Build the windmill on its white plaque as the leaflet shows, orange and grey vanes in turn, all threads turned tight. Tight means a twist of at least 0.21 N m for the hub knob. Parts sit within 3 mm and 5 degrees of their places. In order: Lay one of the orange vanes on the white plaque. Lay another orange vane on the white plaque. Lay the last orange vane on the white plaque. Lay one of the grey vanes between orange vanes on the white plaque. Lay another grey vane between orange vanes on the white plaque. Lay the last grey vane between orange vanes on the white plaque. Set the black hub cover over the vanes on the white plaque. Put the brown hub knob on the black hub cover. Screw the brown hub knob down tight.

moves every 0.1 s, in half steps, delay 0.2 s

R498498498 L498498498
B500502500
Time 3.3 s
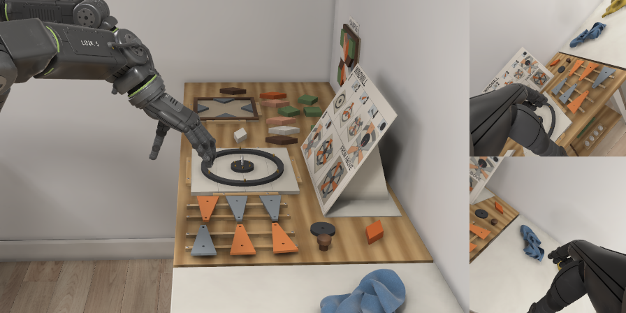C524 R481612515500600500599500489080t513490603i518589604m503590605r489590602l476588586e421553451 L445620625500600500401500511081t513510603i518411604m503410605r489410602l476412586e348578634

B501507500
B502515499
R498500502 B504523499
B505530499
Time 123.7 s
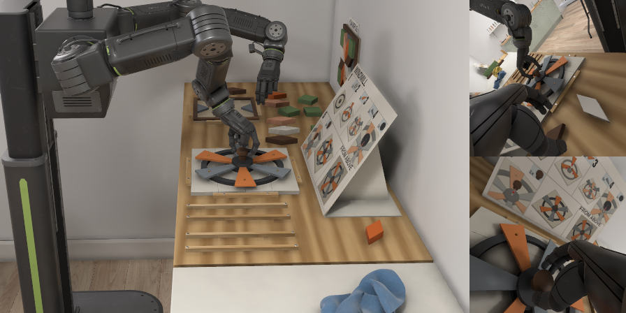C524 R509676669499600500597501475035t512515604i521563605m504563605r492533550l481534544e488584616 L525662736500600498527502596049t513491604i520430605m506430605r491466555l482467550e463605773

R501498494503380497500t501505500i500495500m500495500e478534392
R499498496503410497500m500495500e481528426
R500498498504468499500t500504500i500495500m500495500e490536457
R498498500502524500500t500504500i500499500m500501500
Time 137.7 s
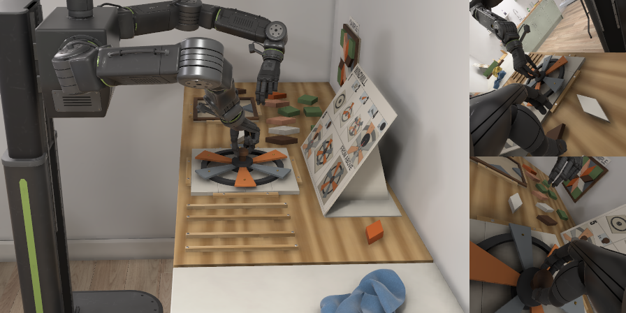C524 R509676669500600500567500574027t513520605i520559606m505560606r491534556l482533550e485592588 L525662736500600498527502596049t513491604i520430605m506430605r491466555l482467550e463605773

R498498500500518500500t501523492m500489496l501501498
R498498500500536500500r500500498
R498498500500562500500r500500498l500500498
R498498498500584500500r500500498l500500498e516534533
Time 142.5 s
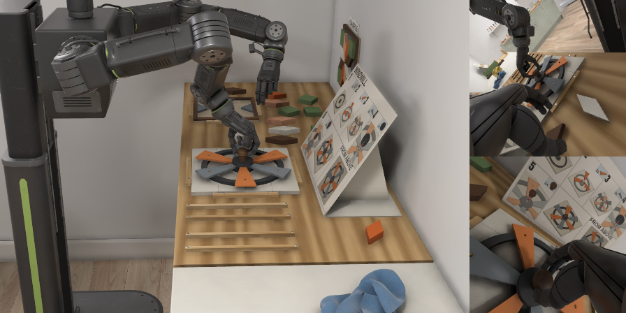C524 R509676669500600500599500484028t513518605i520558606m505560606r492534555l482533550e488585613 L525662736500600498527502596049t513491604i520430605m506430605r491466555l482467550e463605773

Rt502526492i499489497m499488495r500500498l500500498
Rt504535486i498485495m500483493
Rt504533487i498485495r500500497l501500498
Rt504532486i498483494m500483493l501501498
R500498498500502500500r500500498
R500498498500506500500r500500498l500500498
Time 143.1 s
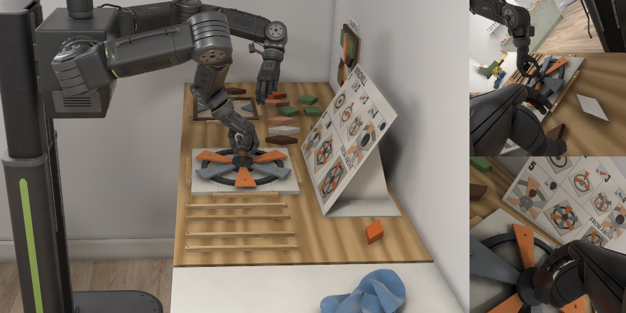C524 R509676669500600500599500484024t513522604i520558605m506558605r492534553l482533548e488585613 L525662736500600498527502596049t513491604i520430605m506430605r491466555l482467550e463605773

R500498498500514498500r500500498l500500498
R500498498500524498500
R498498498500532500500i497484495r500500498l500500498
R500498498500536500500t506536482i497482493m498481492r500501498
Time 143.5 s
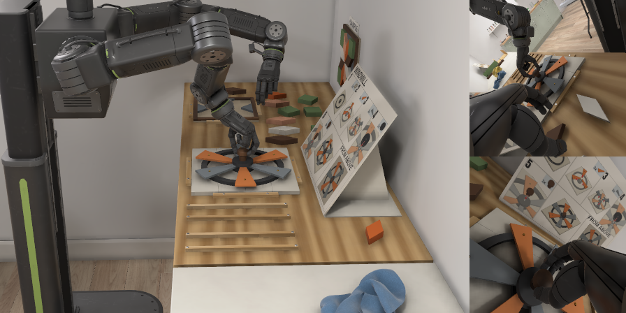C524 R509676669500600500597500477023t512522604i521557605m506558605r492534550l482534545e488586615 L525662736500600498527502596049t513491604i520430605m506430605r491466555l482467550e463605773

R500498498500538500500t508540479i496480493m498479491l500500498
R498498498500538500500t511543475i496478491m498477489l500501499e499500533
R497498497500538500500r499501499e495488542
R497498497500538500500m498476488l500501499e492480545
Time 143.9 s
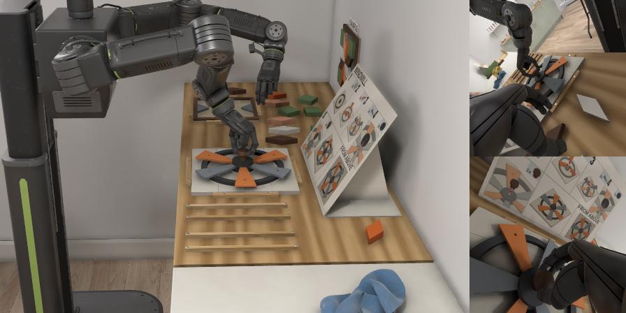C524 R509676669500600500590500456022t507522604i521556605m506559605r492534548l482534543e489587619 L525662736500600498527502596049t513491604i520430605m506430605r491466555l482467550e463605773

R498498498500538500500t515542475e490484547
R498498498500532500500
R497498497500526500500t519542475m494475488r500501499
R497498497
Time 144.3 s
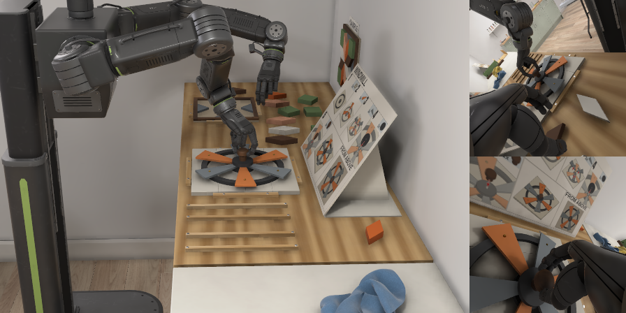C524 R509676669500600500580500440020t504523603i524554605m510559605r491535548l482535543e488585624 L525662736500600498527502596049t513491604i520430605m506430605r491466555l482467550e463605773

R497498497500508500500t521542474i493479491m494474487
hold
Rt521542474i495477490m500477489
hold
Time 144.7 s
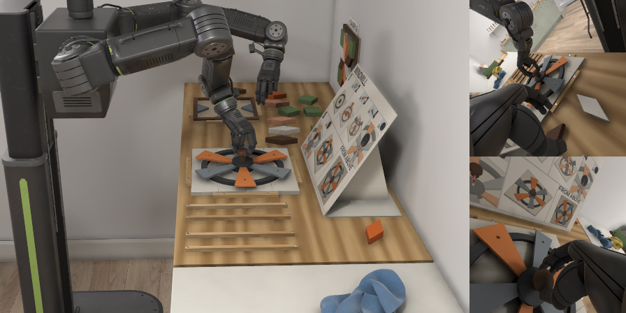C524 R509676669500600500574500433021t506523603i516558605m506556605r491536547l482535542e487585627 L525662736500600498527502596049t513491604i520430605m506430605r491466555l482467550e463605773

R500500500500500500500t518543473i502476491m500482491
Rm503487494
hold
Rt507540476i505477491m500485491
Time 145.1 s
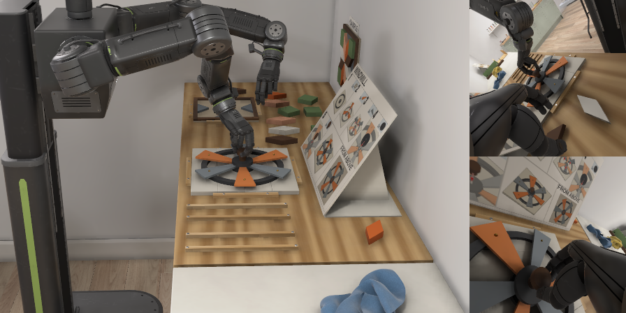C524 R508676668499600500574500433018t512524603i512557605m504551604r491536547l482535542e487585626 L525661736500600498527502596049t513491604i520430605m506430605r491466555l482467550e463605773

hold
Rt507539478
Rt505518494i499488497m502501501
Rt505496502i494499500m500509506
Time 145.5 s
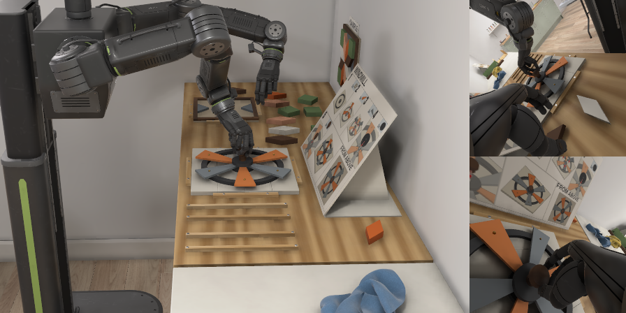C524 R508676667500600499574500432008t507529602i520558605m503541598r491536547l482535542e487585626 L525661735500600498527501596049t513491604i520430605m506430605r491466555l482467550e464605773

Rt506495501i494501500m500510505
Rt505495501i497502500m499510505
Rt504496500i499502500m499510504
Rt502496500i499503500m499512504
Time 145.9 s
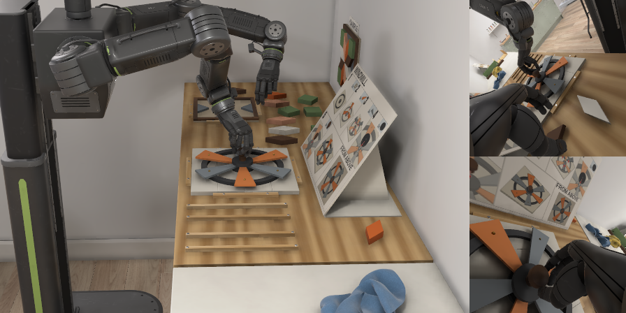C524 R507676667499600499574500433015t510524603i515560605m503543599r491536547l482535542e487585626 L525661736500600498527501596049t513491604i520430605m506430605r491466555l482467550e464605773

Rt502488500i500510499m500522505r500500501l500499501
Rt501490501i503510500m502528506r500498505l500498504
Rt501493501i504506500m503531506r500499504l500499503
Ri504500500m504515502r500498504l501499505
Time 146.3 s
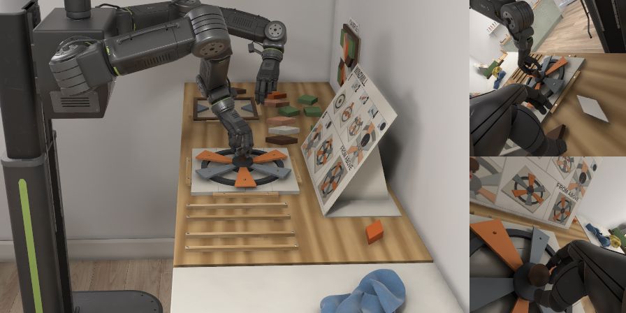C524 R508676668500600500574500433037t512514604i515569605m502559604r491535548l481534544e487585626 L525662736500600498527502596049t513491604i520430605m506430605r491466555l482467550e464605773

R496496501500490498500i503497500m502499500r500498503
R497494503502476498500t500501500i502496500m500492500l501500503
R499496504502452498500r500500502
R501498504502430500500l500500502
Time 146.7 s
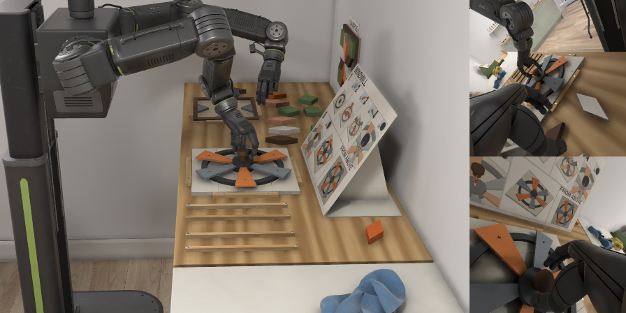C524 R509676669500600500578500437044t513512604i519568605m506570606r492533553l482533548e487584626 L525662736500600498527502596049t513491604i520430605m506430605r491466555l482467550e463605773

R500498500500426500500i500499500e503496448
R498498498500434500500r500500501e505508441
R497498497500456500500r500500501
hold
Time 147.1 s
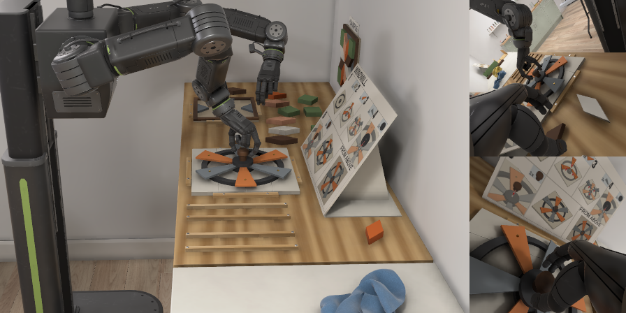C524 R510676670500600500596500473040t513513604i520566605m505566606r492533554l482533550e487583619 L525662736500600498527502596049t513491604i520430605m506430605r491466555l482467550e463605773

Re503508487
hold
hold
hold
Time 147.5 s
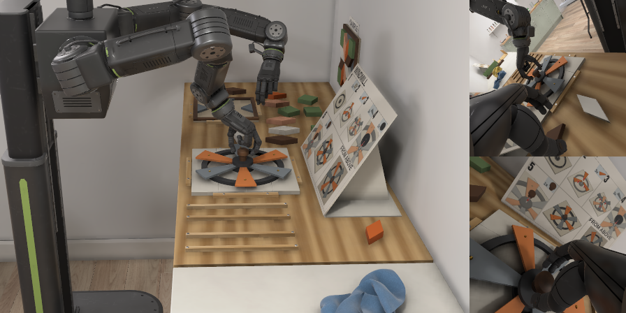C524 R510676670500600500598500483040t513513604i520566605m505566606r492533555l482533550e488584615 L525662736500600498527502596049t513491604i520430605m506430605r491466555l482467550e463605773

R497500495
R496500491t500501500i500498500m500498500
Rt500506500i500497500m500496499l500500499
Rt500501500i500498500m500498500
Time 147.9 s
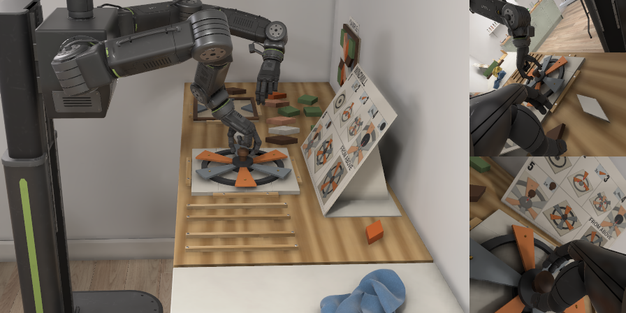C524 R509676669500600500598500483040t513513604i520566605m505566606r492533555l482533550e488584615 L525662736500600498527502596049t513491604i520430605m506430605r491466555l482467550e463605773

Rt500507499i500496499m500496499r500501500
Rt500501500i500497500m500498500
Rt500504500i500495500m500495500
Rt500498500m500496500l500500501
Rt500498500i500496500m500495500
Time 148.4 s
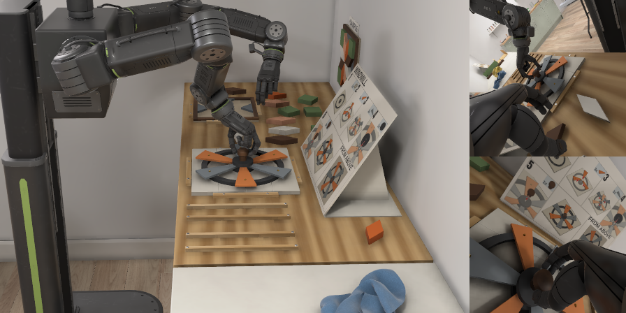C524 R509676669500600500598500482031t513518604i520562605m505562605r492534555l482533550e488584614 L525662736500600498527502596049t513491604i520430605m506430605r491466555l482467550e463605773

Rt500499500i500499500m501500500
Rt501518496i499492498m500492497r500500499l501500499
Rt504535487i498484495m499484493r500500497l501500498
Rt506544477i497477491m499478489
Rt505541478l501500498
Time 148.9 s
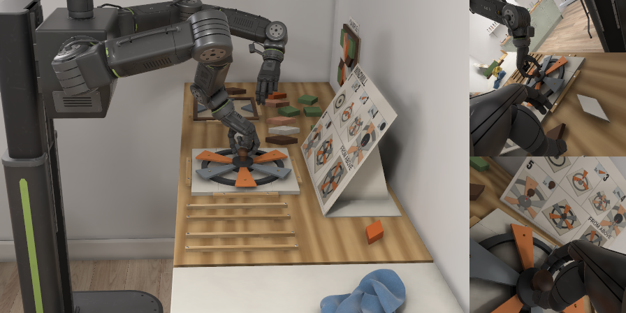C524 R509676669500600500598500482026t513520604i520558605m505558605r492534555l482533550e488584614 L525662736500600498527502596049t513491604i520430605m506430605r491466555l482467550e463605773

Rt505541478i498476491m498477489r500500498l501500498
Rr500500498
R498498500502504500500t504542477i497477491r500500498l500500498
R498498500502512500500t503543476i494479491r500500498l500500498
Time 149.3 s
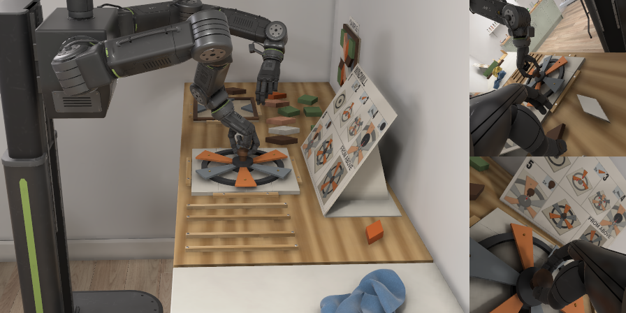C524 R509676669500600500598500482024t515521604i522557605m510557605r492534552l483533547e488584614 L525662736500600498527502596049t513491604i520430605m506430605r491466555l482467550e463605773

R498500500500522500500
R498500498500530500500i497478491r500500498l500500498
R498500498500536500500t505540479i498479492m495479490r500501498
R497500497500538500500t505533485i498484494m495482492l500501498e501508524
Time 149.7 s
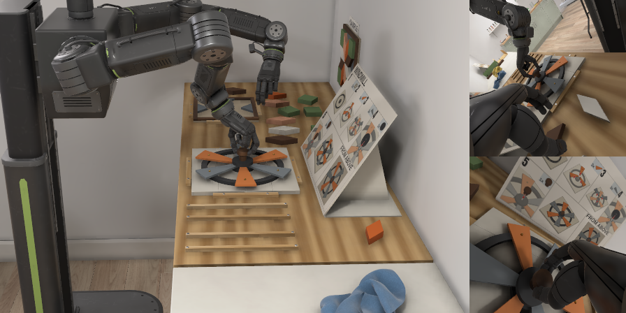C524 R509676669500600500596500474024t513521604i519557605m509558605r492534550l482533545e488586616 L525662736500600498527502596049t513491604i520430605m506430605r491466555l482467550e463605773

R498500498500538500500i495485495m495481492e498498535
R497498497500538500500t508533485r500501499e495490540
R497498497500538500500t512537482i496484494m498479490l500501499
R497498497500538500500t514540478i497481492m498476488e494494538
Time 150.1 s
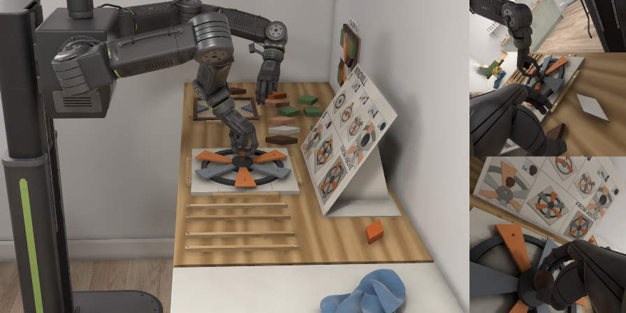C524 R509676669500600501588500453023t507521603i521555605m506559605r492535548l482534543e488586621 L525662736500600498527502596049t513491604i520430605m506430605r491466555l482467550e463605773

R497498497500532500500t515542476i496480491m499475487r499501499
R497498497500524500500t516542476i495481492e493492532
R497498497500516500500t517541476
hold
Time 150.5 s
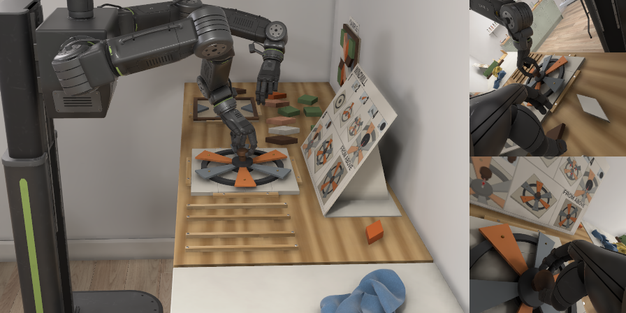C524 R509676669500600501578500437021t505523603i522554604m506559605r492536547l482535542e487585625 L525662736500600498527502596049t513491604i520430605m506430605r491466555l482467550e463605773

Rt519542476i497480492m502477489
hold
hold
R497498497t510524492i499489496m505488495
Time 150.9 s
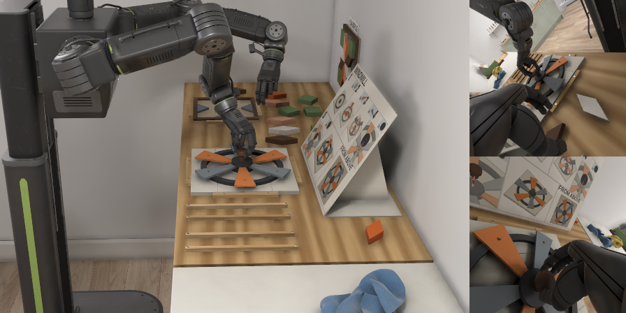C524 R509676669500600501574500432021t506522603i519555605m500557605r491536547l482535542e487584628 L525662736500600498527502596049t513491604i520430605m506430605r491466555l482467550e463605773

R500500498500500500500t498500500i500499500m502500500
Rt497499500i500501500m501502501
R500498500t498499499i499501500m500502500
Rt499499499i499502500m500503500
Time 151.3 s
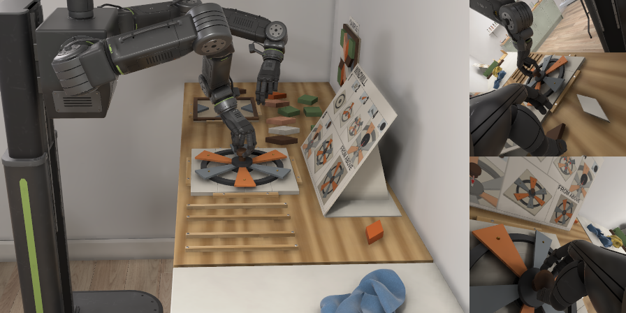C524 R509676669500600501574500432024t507520604i520556605m500557605r491536547l482535542e487584628 L525662736500600498527502596049t513491604i520430605m506430605r491466555l482467550e463605773

R498494498t500499499m500503499
R498478498t503491500i500509500m502509500r500499503l500499502
R497456497t505490501i500512500m503511500l500499504e487462499
R498428492t505492501i501510500m503508500r500498506l500499503e476432493
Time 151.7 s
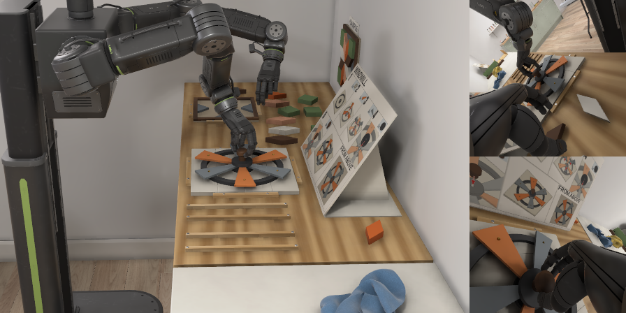C524 R510676669500600501574500432028t505518603i519559605m500560605r491536547l482535542e487584628 L525662736500600498527502596049t513491604i520430605m506430605r491466555l482467550e463605773

R498406484500496500500t504497501i500503500m503502500l501499505e470420476
R500408453500488500500r500500503e472424439
R500428418500480500500t502501500i500499500r500500502e472436404
R501456387500472500500m501500500r500500502e473452381
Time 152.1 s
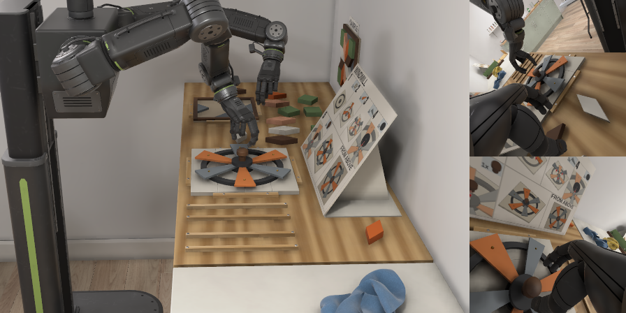C524 R510663668500600501575500433047t511509604i520569605m504569605r491534553l482533547e482570623 L525662736500600498527502596049t513491604i520430605m506430605r491466555l482467550e463605773

R500478373500470500500l500500501e470472367
R499488369498468500500e468490356
R499494369498468500500r500500501e458506348
R499494369498468500500e446530332
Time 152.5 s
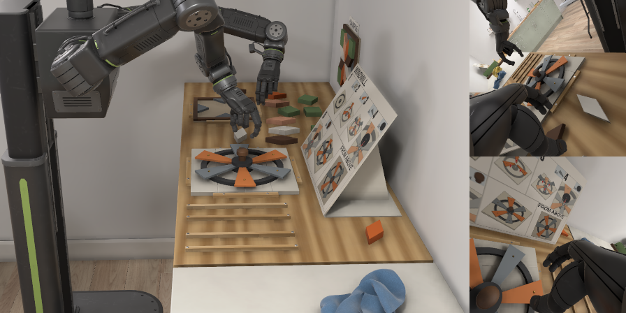C524 R510656649500600501585500447045t512510604i520568605m505569605r491534555l482533549e477564600 L525662736500600498527502596049t513491604i520430605m506430605r491466555l482467550e463605773

R498494371500468500500e431558321
R498496382500470500500e423578331
R498496398500474500500e419584356
R499498422498482498500e432574396
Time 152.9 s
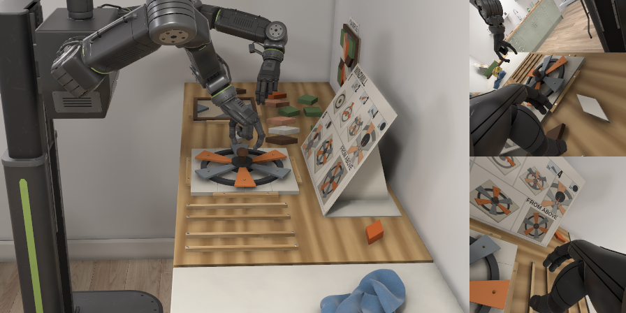C524 R510655629500600501593500462045t512510604i520568605m505569605r491534555l482533550e469568577 L525662736500600498527502596049t513491604i520430605m506430605r491466555l482467550e463605773

R498498447498488498500e450560433
R500498471e474536467
hold
hold
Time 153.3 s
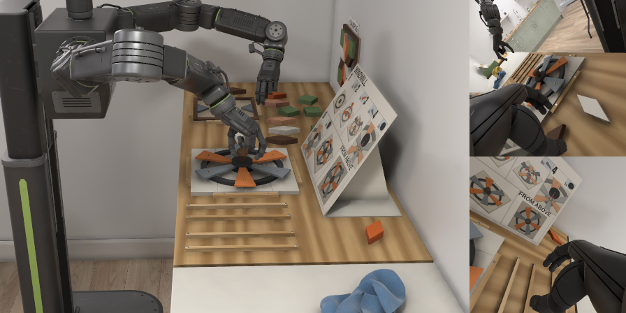C524 R510654614500600501597500475045t512510604i520568605m505569605r491534555l482533550e456581556 L525662736500600498527502596049t513491604i520430605m506430605r491466555l482467550e463605773

R498500498500500500500
hold
hold
R498498500
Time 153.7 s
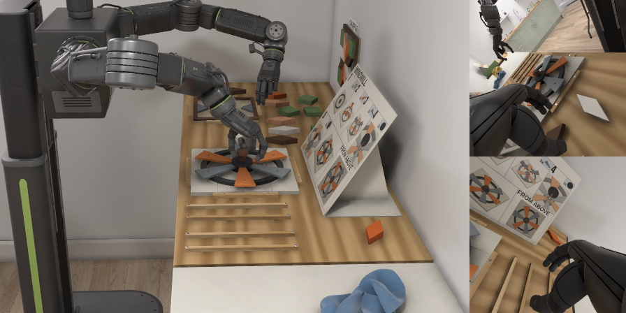C524 R511654612500600500597500476045t512510604i520568605m505569605r491534555l482533550e454583554 L525662736500600498527502596049t513491604i520430605m506430605r491466555l482467550e463605773

hold
hold
hold
hold
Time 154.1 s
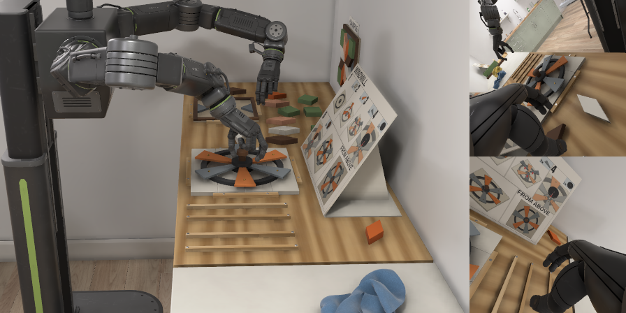C524 R511654612500600500597500476045t512510604i520568605m505569605r491534555l482533550e454583554 L525662736500600498527502596049t513491604i520430605m506430605r491466555l482467550e463605773

hold
hold
hold
hold
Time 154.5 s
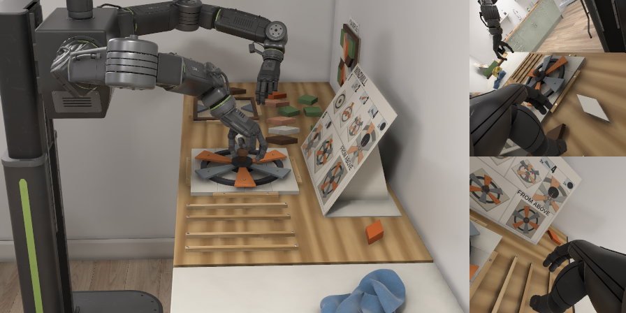C524 R511654612500600500597500476045t512510604i520568605m505569605r491534555l482533550e455583554 L525662736500600498527502596049t513491604i520430605m506430605r491466555l482467550e463605773

done
